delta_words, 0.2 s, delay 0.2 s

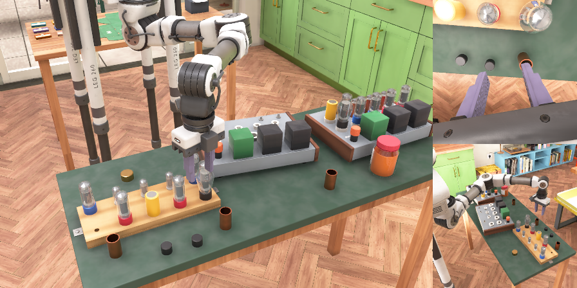R -44 563 763, -1 100 1, 74 0 67, 44. Base. Camera 729, -1 54 84, 100 1 0

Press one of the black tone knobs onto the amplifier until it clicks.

R left 10 down 74 near 53 ccw 8 tipright 1 B500500500
